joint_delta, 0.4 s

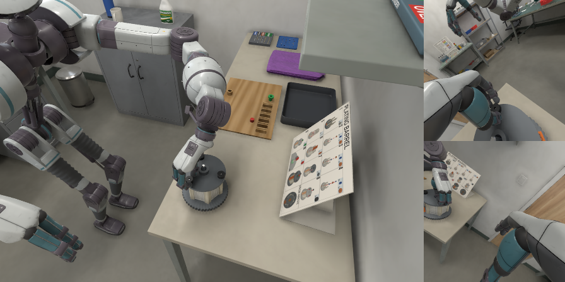R joints 26 66 36 129 72 -98 23, 516 -497 339, 0 0 -100, 100 0 0, 119, tips 21 -14 152, 30 130 154, 6 130 155. L joints 109 18 -86 81 111 -66 -53, 704 -158 157, 0 0 -100, 34 94 0, 21, tips 22 -37 153, 34 -78 155, 8 -78 154. Torso joints 444. Base. Camera 915 -585 844, -20 65 -73, 96 27 -2

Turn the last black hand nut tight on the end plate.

R500500500499500500499500i500500500m500500500 L557550434619342654899509t499505500i500495500m500495500 B500500500
